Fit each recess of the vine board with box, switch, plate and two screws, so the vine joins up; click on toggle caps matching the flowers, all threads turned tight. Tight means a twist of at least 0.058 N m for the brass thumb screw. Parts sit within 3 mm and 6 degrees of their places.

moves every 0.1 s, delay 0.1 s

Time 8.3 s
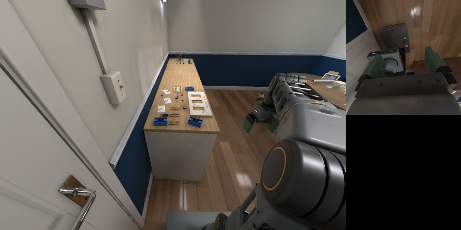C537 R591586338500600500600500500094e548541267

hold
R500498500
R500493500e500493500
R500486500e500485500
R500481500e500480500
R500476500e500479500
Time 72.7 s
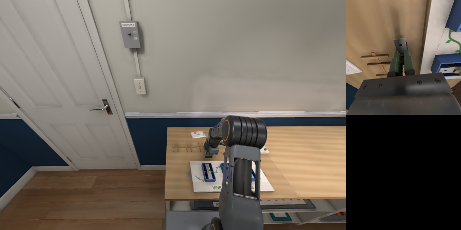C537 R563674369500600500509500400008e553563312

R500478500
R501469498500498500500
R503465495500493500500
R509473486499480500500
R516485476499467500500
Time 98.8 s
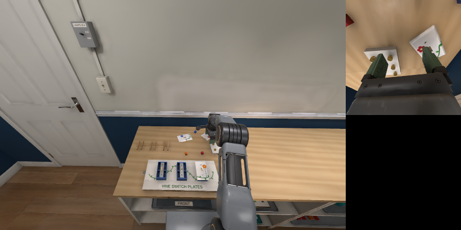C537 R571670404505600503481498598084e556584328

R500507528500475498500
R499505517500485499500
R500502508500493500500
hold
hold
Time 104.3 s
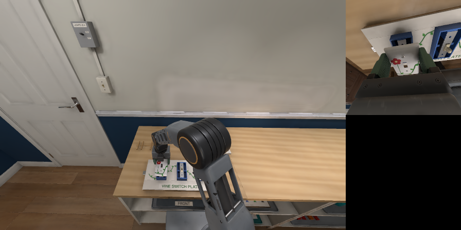C537 R484660345500600493600500498069e519555297

R500500500
hold
hold
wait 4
R500503501
R500506502501500500500
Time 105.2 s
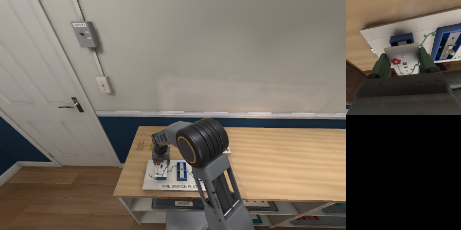C537 R484662345500600493600500498069e518555297

R500508502
R500509500
R500510500
R500510500
R501509500
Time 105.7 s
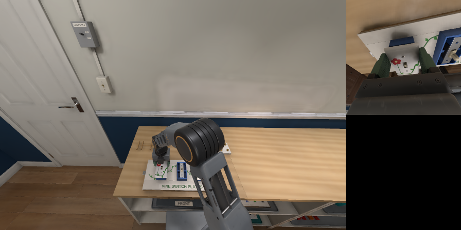C537 R484666346500600493600500498069e517557299

R500507500
R500504500
hold
hold
R500501500501500500515
hold
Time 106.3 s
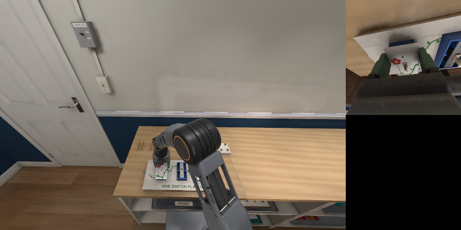C537 R484669346500600493600500498069e516559301

hold
hold
hold
hold
R500494500
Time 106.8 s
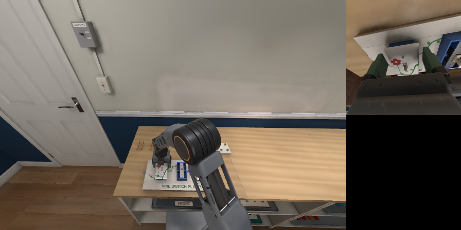C537 R484669346500600494600500498084e516559301

R501485500
R504479506500504500500
R510479516500509500500
R516487527500514499500
R522498537501520499500
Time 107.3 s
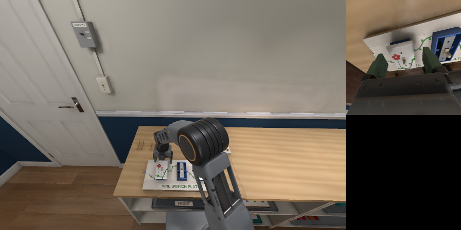C537 R487661351500600494599500489084e519556299

R525507543501524499500
R527510544501524498500
R527510544502524498500
R526510544502525499500
R526511543502524499500
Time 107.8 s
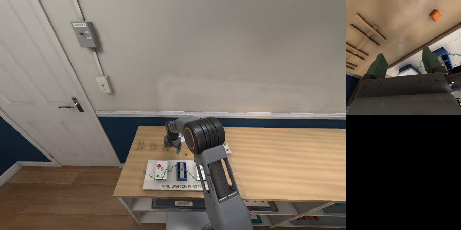C537 R501664374500600496585498447084e524564311

R526511543502524499500
R526510544502524500500
R527510544502524500500
R526511543501524499500
R524510542501523499500
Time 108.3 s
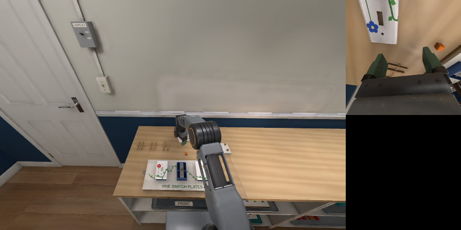C537 R516670399500600498551499414084e530579325

R520508535502519500500
R514506524502513500500
R508504514501507500500
R503502506501503500500
R500500501
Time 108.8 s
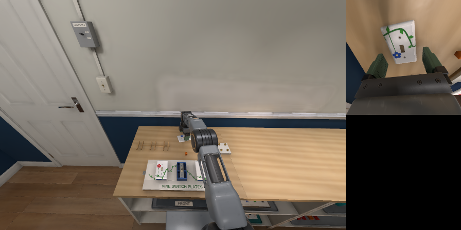C537 R524673413500600500527500404084e534597333

hold
hold
hold
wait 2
R502509501500499500500
R504518501499498500500
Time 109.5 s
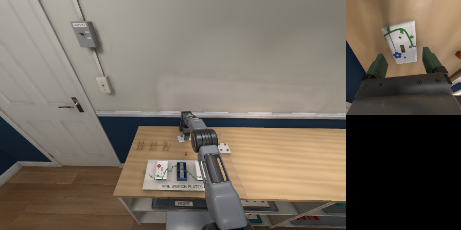C537 R524673413500600501527501404084e534597333

R503520501
R501514500
R500507500
hold
hold
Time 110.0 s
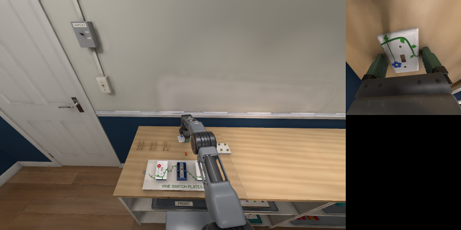C537 R525681413500600500529500404084e535602335

R500501500500500500460
R500501500500500500460
R500500500500500500460
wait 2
R500500500500500500460
R500500500500500500490
R500500500500500500490
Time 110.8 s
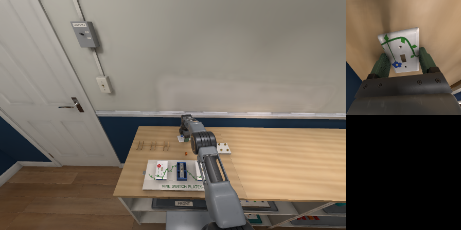C537 R525681413500600500529500404069e534602335

R500500500500500500490
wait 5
R500490497500499500500
R499480492500496500500
R496475477500488500500
R494477461500481500500
R493479452500477500500
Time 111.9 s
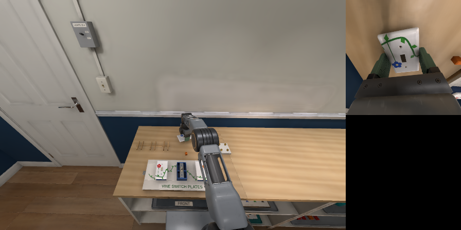C537 R524674408500600500537500407069e534591331

R493482449499475500500
R492483448499475500500
R492483447499475500500
R492483448499474500500
R492484448499474500500
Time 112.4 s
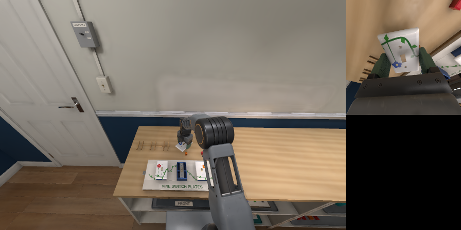C537 R520664380500600501575501433069e533564314

R492484448500475500500
R492483448500475500500
R492483449499474500500
R493486451499475500500
R494497461499481500500
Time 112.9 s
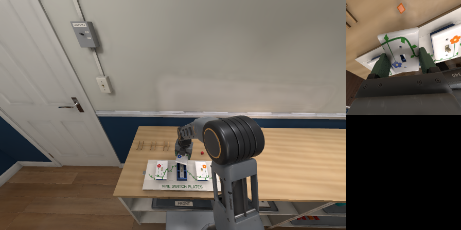C537 R516655352500600501597500476069e533549292

R496508473499487500500
R498517486499492500500
R499520495
R500513500
R500504501
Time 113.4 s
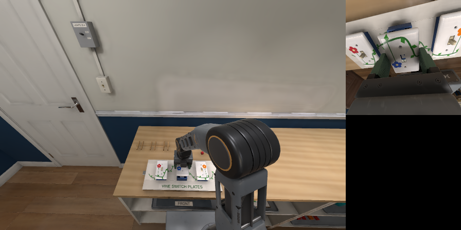C537 R514660339500600500600500498069e533547287

R500500500
hold
hold
hold
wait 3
R500504500
